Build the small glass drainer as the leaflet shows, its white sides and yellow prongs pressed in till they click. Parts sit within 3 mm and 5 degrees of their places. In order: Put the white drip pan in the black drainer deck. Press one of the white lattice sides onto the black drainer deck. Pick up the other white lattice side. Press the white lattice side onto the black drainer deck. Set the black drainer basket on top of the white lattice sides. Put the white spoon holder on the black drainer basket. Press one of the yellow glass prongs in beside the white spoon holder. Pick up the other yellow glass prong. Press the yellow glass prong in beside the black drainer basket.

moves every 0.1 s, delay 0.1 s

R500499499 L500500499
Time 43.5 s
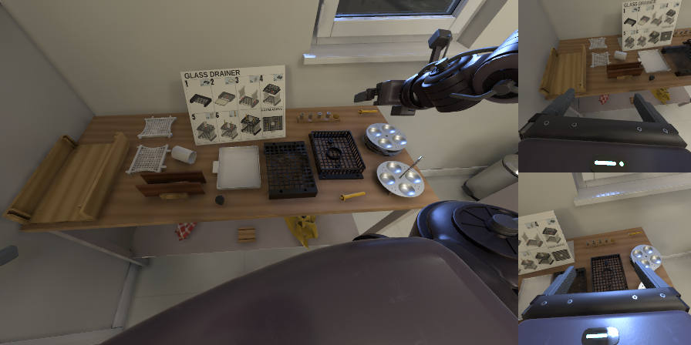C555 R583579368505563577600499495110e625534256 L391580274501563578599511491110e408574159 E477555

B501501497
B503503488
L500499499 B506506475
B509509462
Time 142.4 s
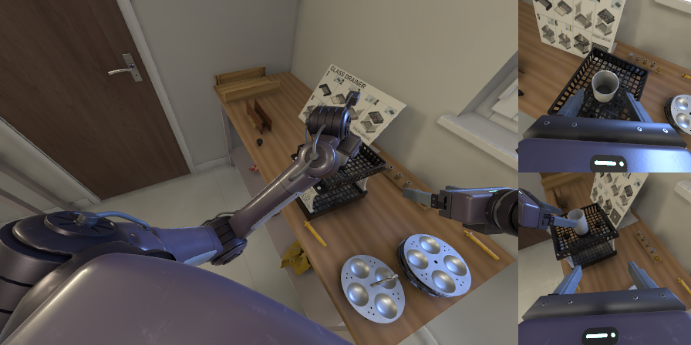C551 R594590313496570571600500506086e627555198 L562600359548574548571500429076e479614297 E527550

hold
hold
hold
R494506499499498500500 L498490500500499500500e503492511
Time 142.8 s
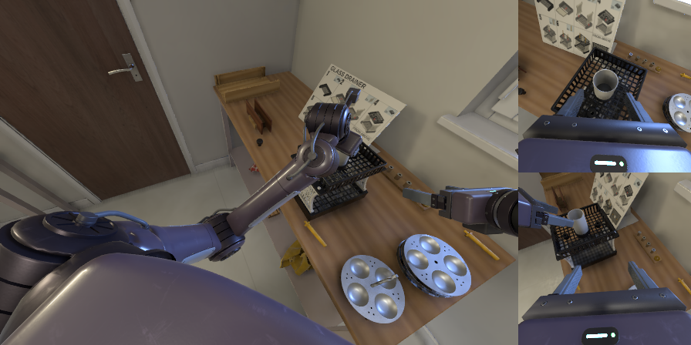C551 R594590313496570571600500506086e627555198 L562599359547574547571500430076e479614297 E527550

R488515499498496500500 L495480501500498500500e502486520
R482526499497494499500 L484471505501497500500
R476535499496492499460 L472468508501496499500
R473540499495490499460 L460473512500496499500
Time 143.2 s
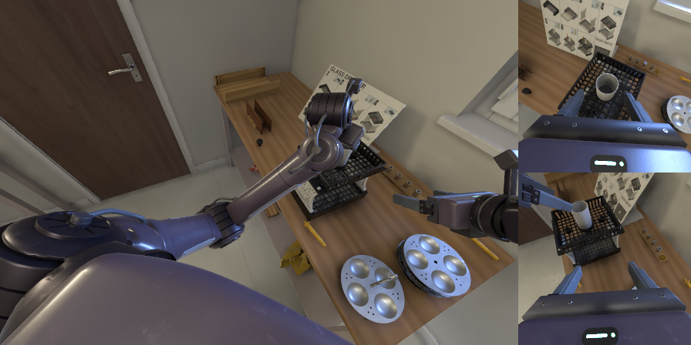C551 R589599313491573568599500513086e627559201 L557590360546574550573500432076e476609307 E527550

R471542499495489499460 L452482515500496499500
R472544498495490499461 L449490516501495500500
R472544497495490499500 L448495516501495500500
R473543498495490498500 L448497516501496499500
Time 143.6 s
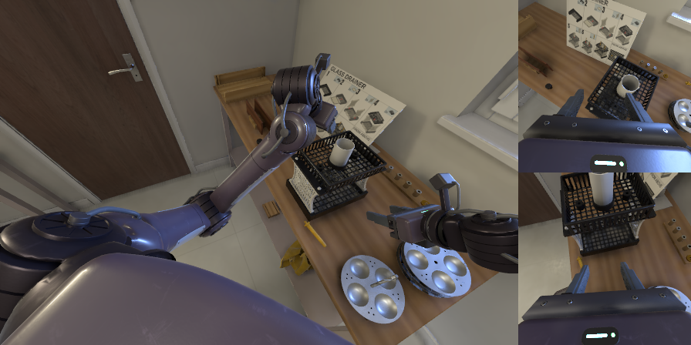C551 R577619313482578560596500528046e627566208 L537583367543573553578500437076e466610310 E527550

R472543498495489498500 L447499516501496499500
R472543498495489498500 L447500516501495500500
R473543498495490497500 L448499516501495500500
R475541498496491497500e492518524 L449499515501495500500
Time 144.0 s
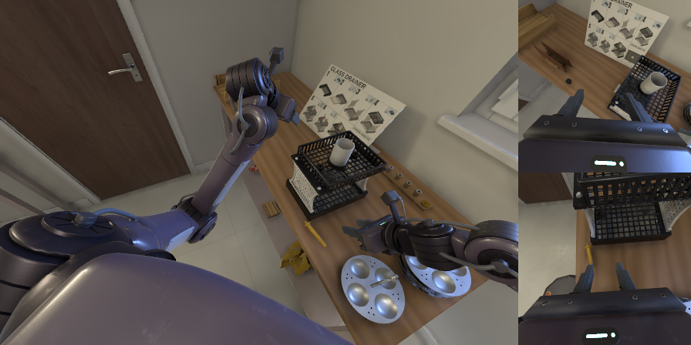C551 R565638312476583550590500544040e625576218 L515582374540572557582500442076e459614306 E527550

R477537498496491498500 L453499514501496500500
R483527498497493498500 L465500511500497500500
R489518498498496499500 L478499506500497500500
R495508498499498500500 L489499502
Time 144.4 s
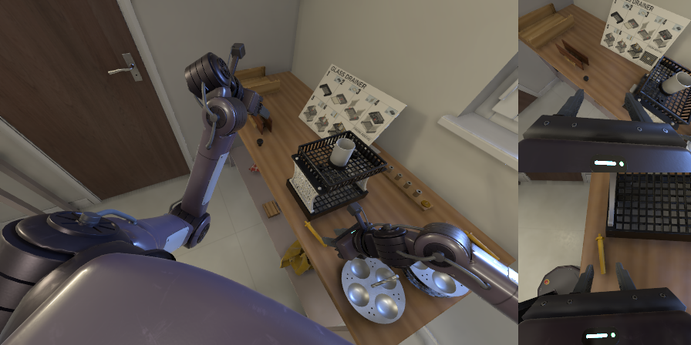C551 R557653312473586542584500554040e622581224 L497582380538571559585500447076e457615305 E527550

hold
R500499499
hold
hold
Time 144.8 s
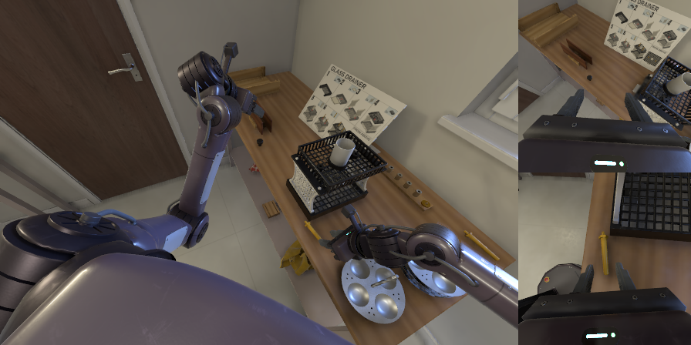C551 R556654312472587542584500555040e622581225 L495582381537571560585500448076e456615305 E527550

hold
R499499499
hold
R499499499 L500499498
hold
L500499499
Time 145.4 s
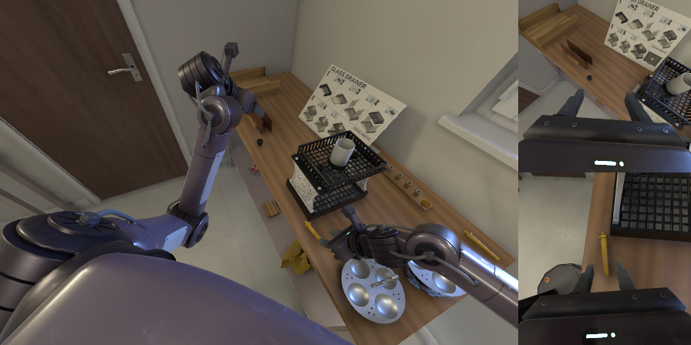C551 R556654312472587542584500555040e622581225 L496582381537571560585500448076e456615305 E527550

hold
R499503501
R497510504
R495516506
R495519507501500499500
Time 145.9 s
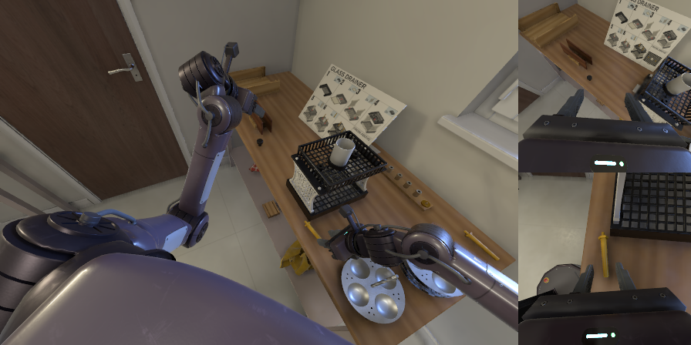C551 R555658313472587541584500555040e621584227 L496582381537571560585500448076e456615305 E527550

R496518506
R496515504
R497509503
hold
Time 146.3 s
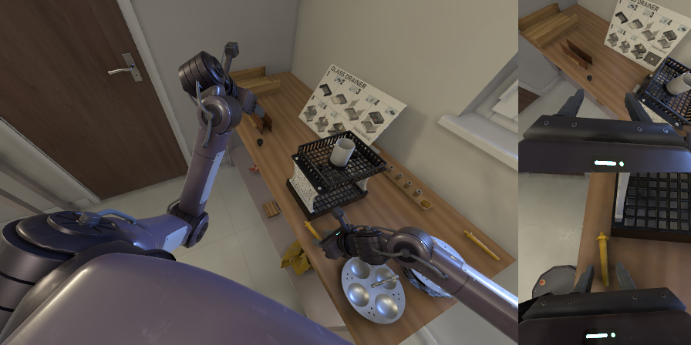C551 R553665316473587542583499555040e618587229 L496582381537571560585500448076e456615305 E527550

hold
R500499499500500500460
R500500499
hold
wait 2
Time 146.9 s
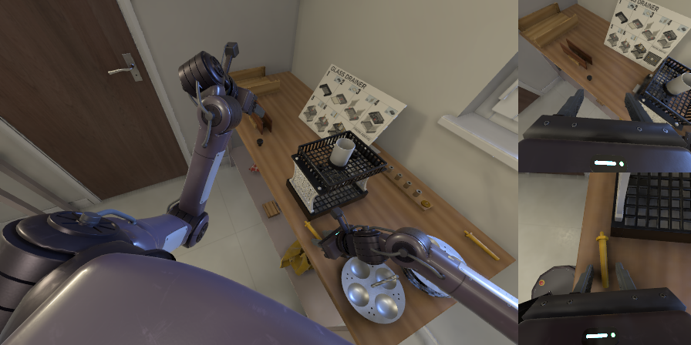C551 R553665316473587542584499555028e618587229 L496582381537571560585500448076e456615305 E527550

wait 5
R499500500
hold
hold
hold
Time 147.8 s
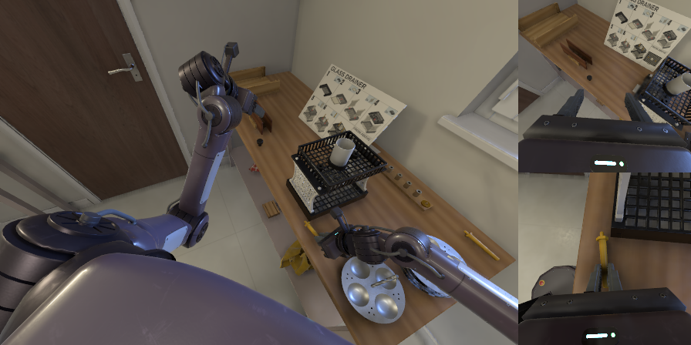C551 R553665316473587542584499555011e618587229 L496582381537571560585500448076e456615305 E527550

R500494499
R500488499
R500479499
R499471499
R499464500503500500500
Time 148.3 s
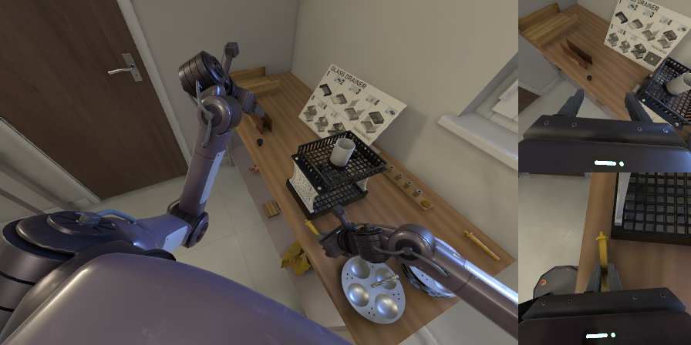C551 R553657316473587542584499555011e620584229 L496582381537571560585500448076e456615305 E527550

R499461501507499500500
R500464500508499500500
R500469501508500500500
R500477501507500500500
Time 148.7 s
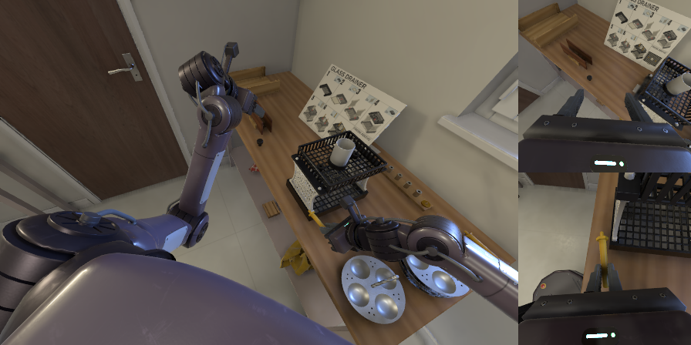C551 R553643316473582550583494555011e623579225 L496582381537571560585500448076e456615305 E527550

R499484500505500500500
R499492500
hold
hold
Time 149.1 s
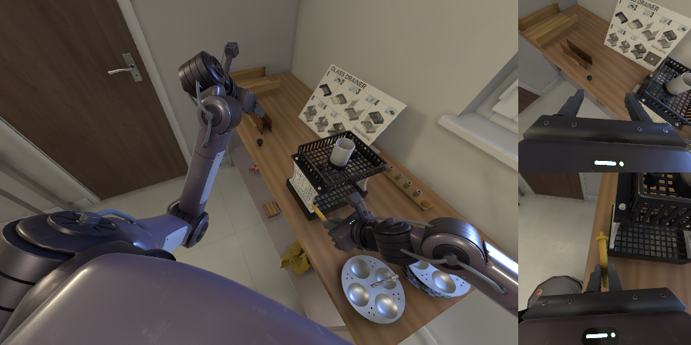C551 R553637317473579555583491555011e624578224 L496582381537571560585500448076e456615305 E527550

hold
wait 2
R499500498
hold
hold
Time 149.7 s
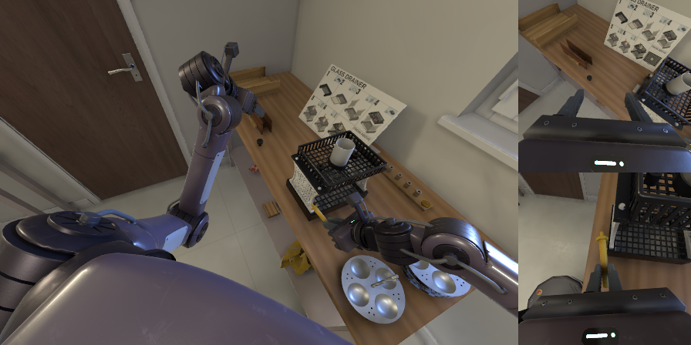C551 R553637317473579555583491555011e624578223 L496582381537571560585500448076e456615305 E527550

hold
B499499504
B496497516
B493494533
B490490548
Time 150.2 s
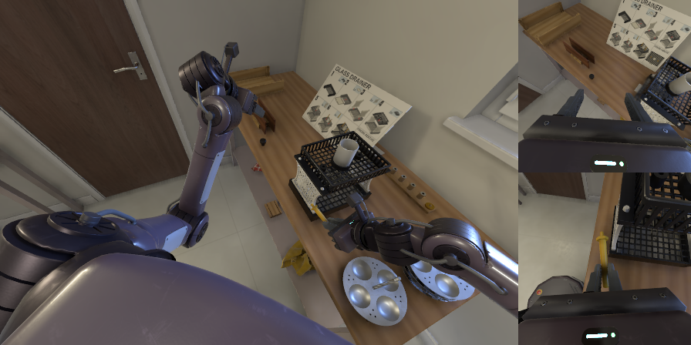C551 R553637316473579555583491555011e623578223 L496582380537571560585500448076e456614304 E527550

B487487559
B486486564
B486487565
B487488560
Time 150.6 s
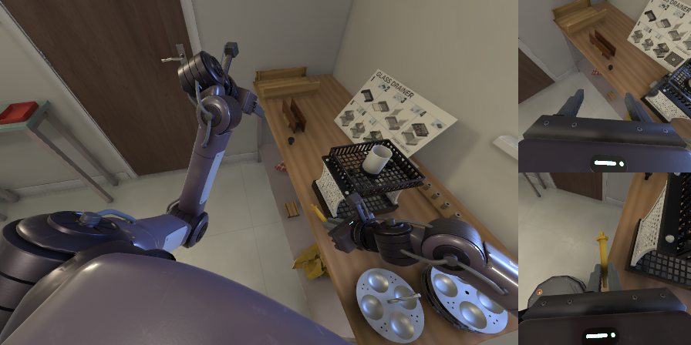C551 R553637317473579555583491555011e624578224 L496582381537571560585500448076e456615305 E527550

B489490551
B493492537
B496496521
hold
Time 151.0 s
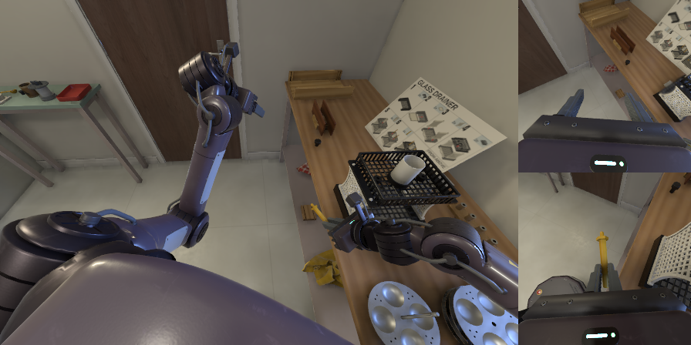C551 R553637317473579555583491555011e624578224 L496582381537571560585500448076e457615305 E527550

R500500500
hold
hold
hold
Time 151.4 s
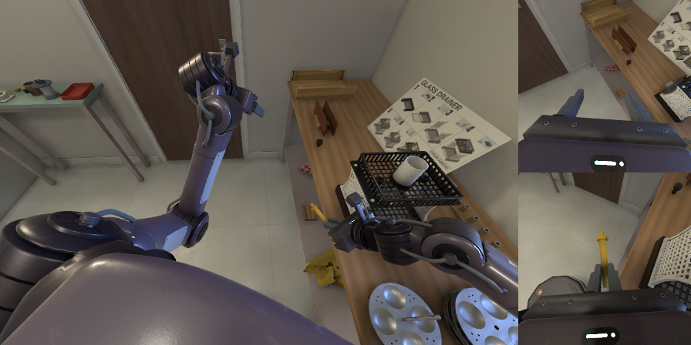C551 R553638317473579555583491555011e623578223 L496582381537571560585500448076e456615305 E527550

hold
hold
hold
R499492499499503503500
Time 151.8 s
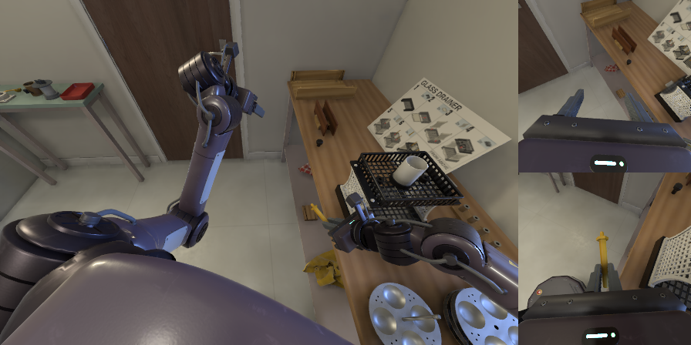C551 R553637317473579555583491555011e624578223 L496582381537571560585500448076e456615305 E527550

R499482499499507506500
R499474499498511508500
R499469499497513510500
R499466500497513511500
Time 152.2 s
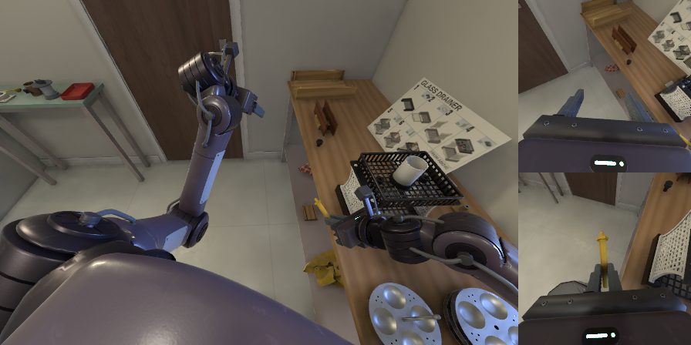C551 R553627317472578556591503541011e624576223 L496582381537571560585500448076e456615305 E527550

R499466500497513512500
R499466500497514512500
R500466500496514512500
R499466500496513512500
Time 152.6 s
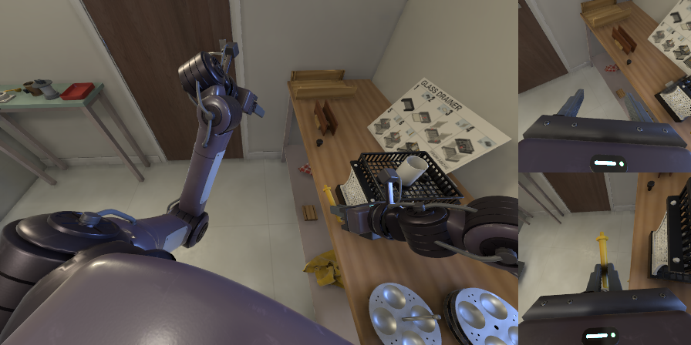C551 R553612317470575559595522521011e626572224 L496582381537571560585500448076e456615305 E527550

R499466500497513512500
R499466499497513512500
R499466499496513512500
R500466500496513513500
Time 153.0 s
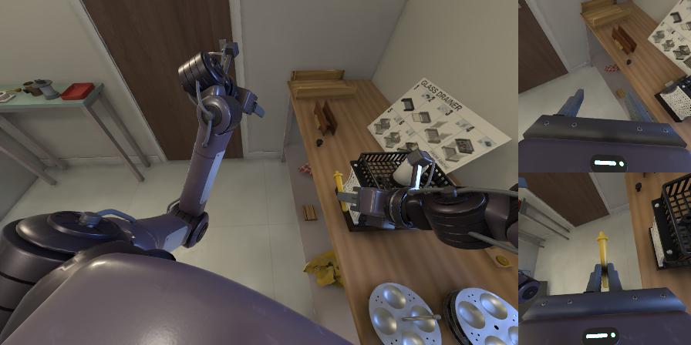C551 R553598317468573561592540501011e626567226 L496582381537571560585500448076e456615305 E527550

R501467501496513513500
R504467501496513513500
R506467502496513513500
R510469504496512513500e501488500
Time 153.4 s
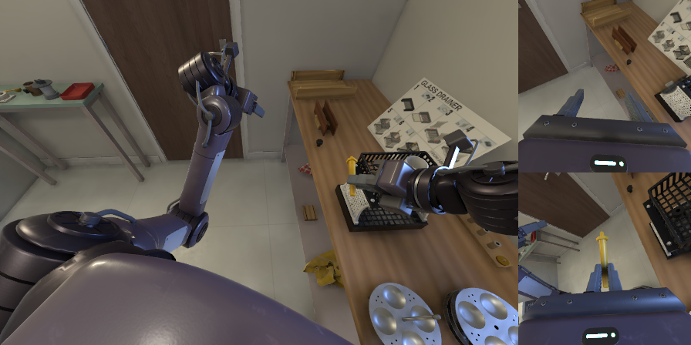C551 R555583318466570563580557480011e627563227 L496582381537571560585500448076e456615305 E527550

R514471505496512513500e503485494
R518474506496512513500e503484491
R522477507496512513500e502490492
R525481508496512513500e502494491
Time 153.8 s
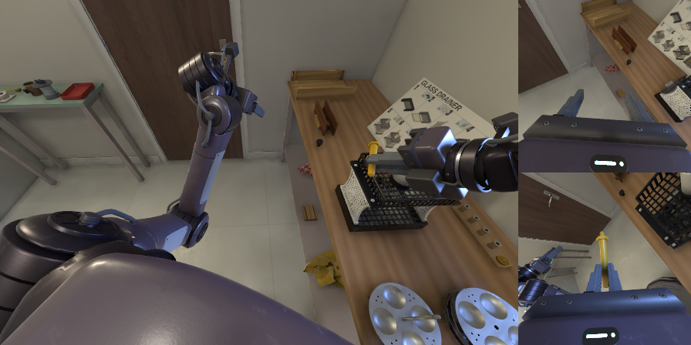C551 R563572321464567565562569463011e628557224 L496582381537571560585500448076e456615305 E527550

R527485508495512513500e501499493
R528489509495512513500e500502495
R529493510496511513500e501502494 Le502499500
R529496510496511513500
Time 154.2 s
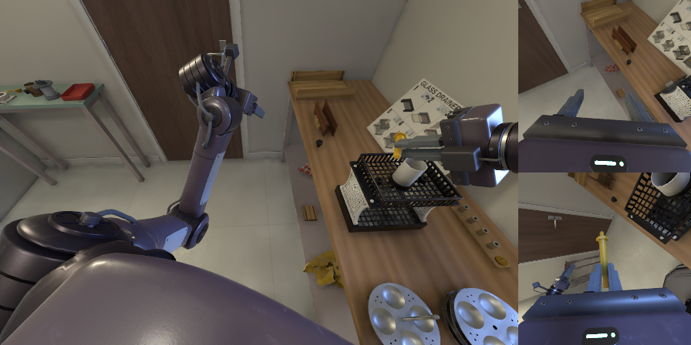C551 R575567326462564567539576449011e628557220 L496583381537571560585500448076e456615304 E527550

R530497510495511514500
R529497511495511514500
R529499510495511513500
R529499510495511513500
